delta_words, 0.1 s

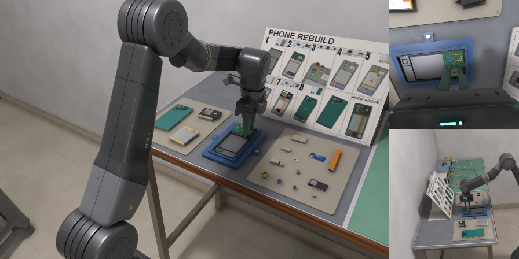R 138 569 816, -4 100 3, 58 0 81, 18. Base. Camera 602, -3 57 82, 100 6 0

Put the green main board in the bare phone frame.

R right 2 down 1 near 1 close 8 B500500500
